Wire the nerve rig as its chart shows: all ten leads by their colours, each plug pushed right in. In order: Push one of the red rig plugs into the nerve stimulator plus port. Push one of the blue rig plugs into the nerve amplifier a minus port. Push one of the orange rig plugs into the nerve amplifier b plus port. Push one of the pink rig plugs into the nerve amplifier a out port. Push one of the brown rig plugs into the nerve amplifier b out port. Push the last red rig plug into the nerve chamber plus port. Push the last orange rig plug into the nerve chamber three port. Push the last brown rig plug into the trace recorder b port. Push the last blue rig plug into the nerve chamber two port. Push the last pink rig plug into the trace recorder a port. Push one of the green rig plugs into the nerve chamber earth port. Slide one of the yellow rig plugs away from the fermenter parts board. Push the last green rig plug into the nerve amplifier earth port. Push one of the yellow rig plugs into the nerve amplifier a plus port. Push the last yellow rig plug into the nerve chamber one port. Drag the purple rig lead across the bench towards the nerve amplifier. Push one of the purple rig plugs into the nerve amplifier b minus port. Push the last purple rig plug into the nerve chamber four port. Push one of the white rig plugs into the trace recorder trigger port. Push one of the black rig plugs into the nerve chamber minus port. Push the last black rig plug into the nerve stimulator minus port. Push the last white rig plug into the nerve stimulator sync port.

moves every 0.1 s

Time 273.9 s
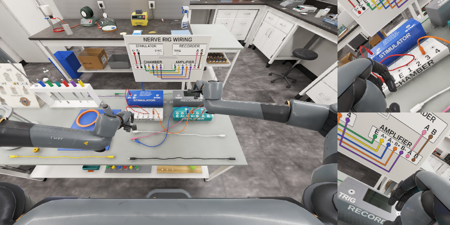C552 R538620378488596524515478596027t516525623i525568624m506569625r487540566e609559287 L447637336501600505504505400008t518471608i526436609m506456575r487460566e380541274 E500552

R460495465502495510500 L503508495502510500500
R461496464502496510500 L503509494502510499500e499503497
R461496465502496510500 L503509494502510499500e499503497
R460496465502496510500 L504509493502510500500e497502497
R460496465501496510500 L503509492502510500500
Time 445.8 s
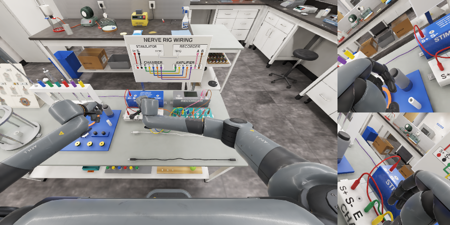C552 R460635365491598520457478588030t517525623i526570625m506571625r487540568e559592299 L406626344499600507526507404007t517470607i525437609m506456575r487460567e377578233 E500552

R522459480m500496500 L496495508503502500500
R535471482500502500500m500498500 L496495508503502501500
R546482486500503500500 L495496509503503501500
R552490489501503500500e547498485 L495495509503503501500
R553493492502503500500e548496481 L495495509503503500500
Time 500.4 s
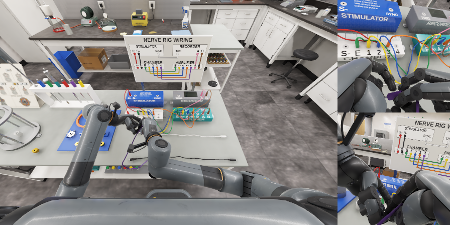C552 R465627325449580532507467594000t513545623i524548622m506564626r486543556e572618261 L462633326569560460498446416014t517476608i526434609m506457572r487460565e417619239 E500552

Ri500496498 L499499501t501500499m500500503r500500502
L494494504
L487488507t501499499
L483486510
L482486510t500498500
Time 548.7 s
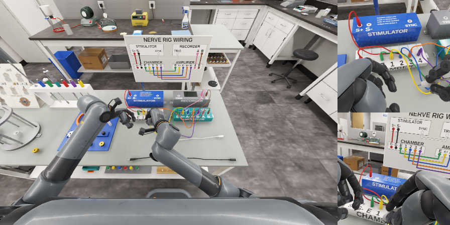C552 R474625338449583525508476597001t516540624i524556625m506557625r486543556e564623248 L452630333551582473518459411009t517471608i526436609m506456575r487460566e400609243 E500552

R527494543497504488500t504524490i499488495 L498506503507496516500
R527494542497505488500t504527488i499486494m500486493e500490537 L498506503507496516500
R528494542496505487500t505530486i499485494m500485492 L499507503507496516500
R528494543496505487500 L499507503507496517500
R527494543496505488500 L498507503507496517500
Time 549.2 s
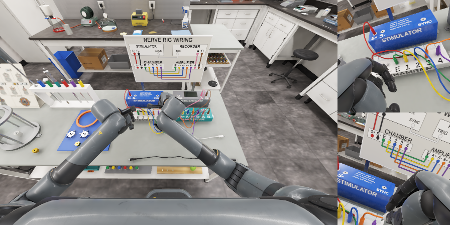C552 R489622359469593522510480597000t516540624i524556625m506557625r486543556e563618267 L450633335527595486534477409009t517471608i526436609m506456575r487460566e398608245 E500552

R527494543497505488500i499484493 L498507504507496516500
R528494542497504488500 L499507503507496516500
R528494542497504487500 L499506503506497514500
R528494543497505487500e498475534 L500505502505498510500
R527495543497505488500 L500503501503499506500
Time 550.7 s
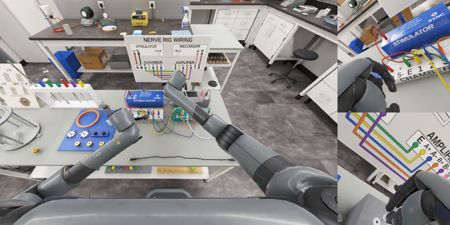C552 R517630400512599512519486597000t516540624i524556625m506557625r486543556e557597295 L449637337500600500543500410009t517471608i526436609m506456575r487460566e400608249 E500552

hold
hold
R499502499e503499502
R497504498e504498502
R498504499e503498502
R499504500e503498501
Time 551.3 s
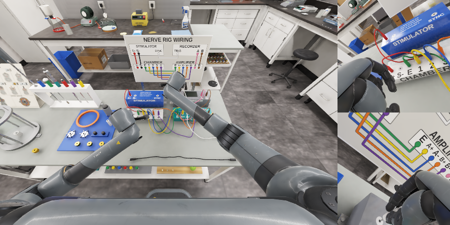C552 R516631400512599512519486597000t516540624i524556625m506557625r486543556e558597296 L449637337500600500543500410009t517471608i526436609m506456575r487460566e399608249 E500552

R501505500e503498501
R501506500e502499501
R501506501
R501505500
R500505499
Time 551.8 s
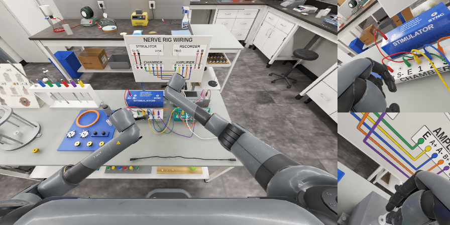C552 R516634400512599512519486597000t516540624i524556625m506557625r486543556e559596296 L449637338500600500543500410009t517471608i526436609m506456575r487460566e400608250 E500552

R501505499
hold
hold
hold
R501506499
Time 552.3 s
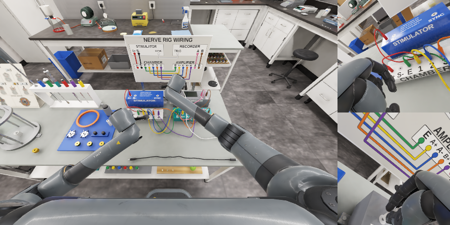C552 R516634400512599512518486597000t516540624i524556625m506557625r486543556e559597296 L449637338500600500543500410009t517471608i526436609m506456575r487460566e400608250 E500552

R501509498
R502512498
R502513498
R502516498
R503518498
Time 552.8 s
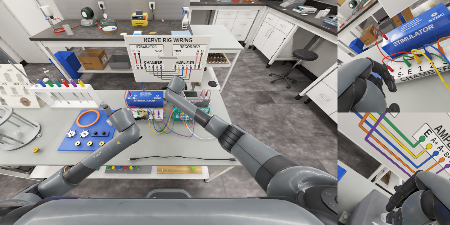C552 R516635400512598514518484597000t515540623i524556624m506557625r486543556e559598296 L449637338500600500543500410009t517471608i526436609m506456575r487460566e400608250 E500552

R503520498
R503521498
R503522499
R502522500
R502521500
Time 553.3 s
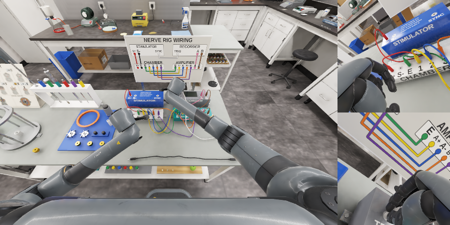C552 R516637400512598514518484597000t515542623i524555624m506559625r486543556e559598296 L449637338500600500543500410009t517471608i526436609m506456575r487460566e400608251 E500552

R502517499
hold
hold
R502511499t503514494i499493497m500491496
R502505499t500499500i500499500m500499500
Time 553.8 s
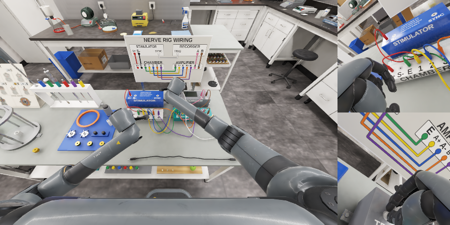C552 R516637400512598513518485597000t515542623i524556624m506560625r486543556e559598296 L449637338500600500543500410009t517471608i526436609m506456575r487460566e400608250 E500552

R502504500i500501500m500501500 L500501502
R502502499t500498500i500501500 L500501499
R502494499t500499500i500502500m500501500 L500502494
R501482498500500500500t500498500i500502500m500501499 L501503489
R498468493502500502500t501490500i501508499m500506498r500499504 L501509485500499500500
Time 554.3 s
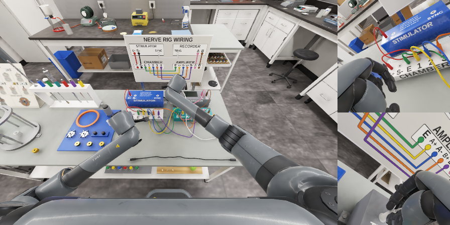C552 R516632398511599512518486597006t515538623i525559625m506563625r486543556e559598295 L449638334500600500543500410009t517471608i526436609m506456575r487460566e399608247 E500552

R495462483504499505500t502486500i501512499m500509498r500499505 L501515482
R491470470504497509500i501509500m500506499r500499505e520514484 L502518482
R489480460504495513500i500504501m500501501r500499505e523521474 L502518481
R489489454504495515500m500498501r500499505e521525467 L501514478
R488492453504495515500r500499504e518524463 L501508475
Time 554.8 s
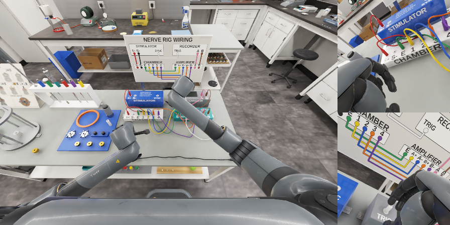C552 R510620380490597521515481597027t517525623i526569625m506569625r487541565e569606284 L449647324500600500543500410009t517471608i526436609m506456575r487460566e398608237 E500552

R487492452504495515500e516522461 L500507474
R487492452504495515500t500500501e514520460 L500508474500499500500
R487493452504495516500 L500510475
R487494453504494516500 L501511475
R487494453504494515500 L500513476e494491482
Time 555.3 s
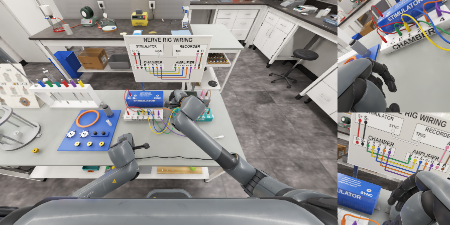C552 R503615355461588527512476596027t516525624i526569625m506568625r487540566e577617262 L450652310500600500544500410009t517471608i526436609m506456575r487460566e395605226 E500552

R487494454504494515500 L500515478
R488494460504495515500 L500518480
R489495468503496513500 L500519481
R492496473502497510500 L500515485
R495498477501497506500e506500477 L500511490
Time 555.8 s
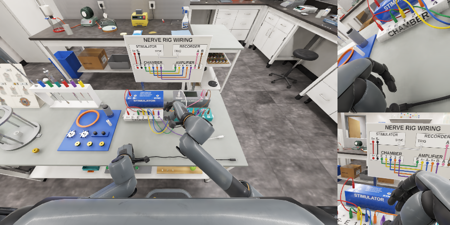C552 R497612336440575528510473596027t516525624i526569625m506568625r487540566e579620240 L450660300499600500544500410009t517471608i526436609m506456575r487460566e394602218 E500552

R498499487501498503500e506499488 L500506495
R499500496e503499496 L500502498
hold
hold
hold
hold
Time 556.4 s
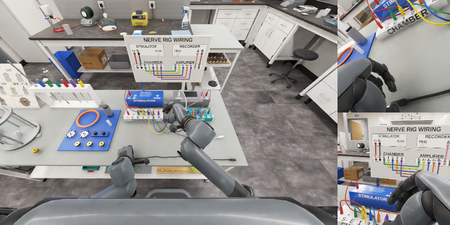C552 R496612334439574528510472596027t516525624i526569625m506568625r487540566e581620237 L449661299500600500544500410009t517471608i526436609m506456575r487460566e394601217 E500552

L501501500
L502503500
L503504500
L504504500
L504504499
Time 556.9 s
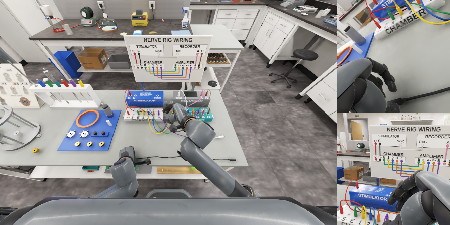C552 R496612334439574528510472596027t516525624i526569625m506568625r487540566e581620237 L451663299500600500544500410009t517471608i526436609m506456575r487460566e395602217 E500552

L503505499
L501506499
L500506500
L500506500
L501505500
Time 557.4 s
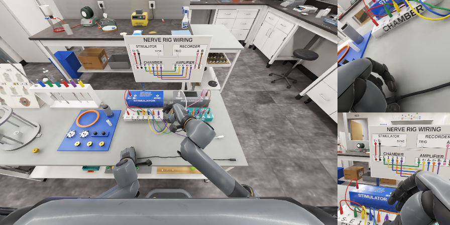C552 R496612334439574528510472596027t516525624i526569625m506568625r487540566e581620237 L451666299499600500544500410009t517471608i526436609m506456575r487460566e396603217 E500552

L501505500
L500500500t501502500i500501500
Lt501498499i500504499m500500499r500500499
Lt501495498i500507498m500500497r500500497
Lt501492497i500507497
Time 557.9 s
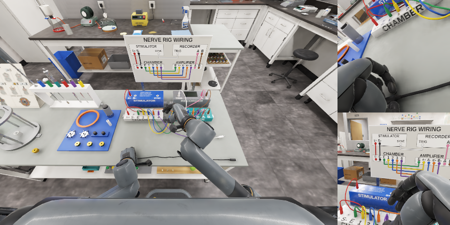C552 R496612334439574528510472596027t516525624i526569625m506568625r487540566e581620237 L451666299500600500544500410003t518468606i525441607m506456573r487460564e396603217 E500552

Lt501493498m500500497r500500497
Lt500495499i499504499m500500497r500500497
Lt500498500i500503500m500500497r500500497
Lt499503501i500499501m500500497r500500497
Lt499504502i500498501m500500497r500499498
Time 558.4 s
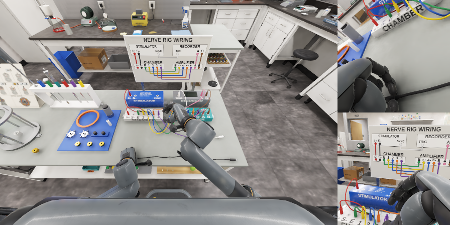C552 R496612334439574528510472596027t516525624i526569625m506568625r487540566e581620237 L451666299500600500544500410001t517467606i525442608m506456568r487460560e396603217 E500552

Lt500501501i500499500m500500501r500499501
Lt501496499i500504499m500500501
L500501500t501494498i500505498m500500499r500499499
Lm500500497
L500501500i500504499r500499497
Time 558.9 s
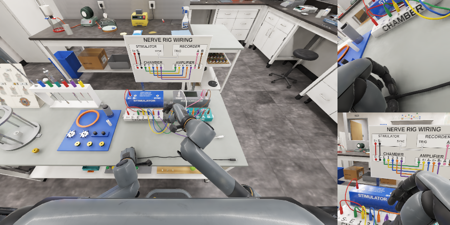C552 R496612334439574528510472596027t516525624i526569625m506568625r487540566e581620237 L451666299500600500544500410000t517466606i525443607m506456566r487458559e396603217 E500552

Lm500500497r500499498
L500501500m500499498r500499498
hold
hold
hold
L500494507t501495498i500505498
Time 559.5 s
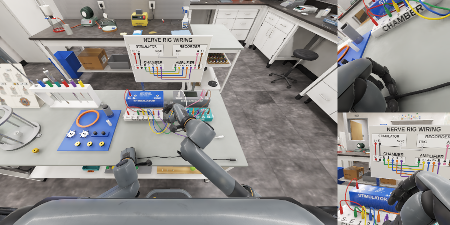C552 R496612334439574528510472596027t516525624i526569625m506568625r487540566e581620237 L451666299500600500544500410000t517466607i525444608m506455564r486457557e396603217 E500552

L500485516t501492497i499507496
L501475527500500499500t501491497
L502470536499500498500t502490497i500508496
L506471541497502494500e504509534
L509475542496503491500i499509495e504508537
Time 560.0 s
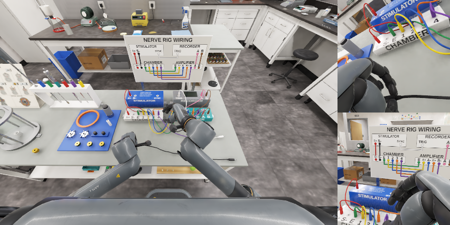C552 R496612334439574528510472596027t516525624i526569625m506568625r487540566e581620237 L453654314504600498543496410000t516464607i525444609m506455564r486457557e398608228 E500552

L513480535495504488500m500500499e505507531
L515483525494504486500e505505522
L515485512494504485500
L516487501494505485500
L516489495493505485500
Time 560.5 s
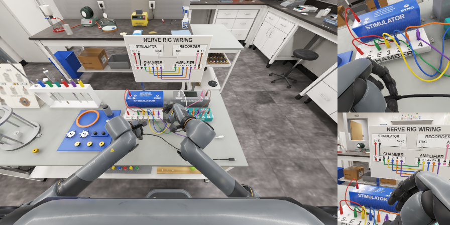C552 R496612334439574528510472596027t516525624i526569625m506568625r487540566e581620237 L463644325531594484531474408000t516464607i525444609m506455563r486457557e400610239 E500552

L516489494493504484500
L517489497493504484500
L517488501493505484500
L517489511493505484500
R499501501 L517490520493505484500
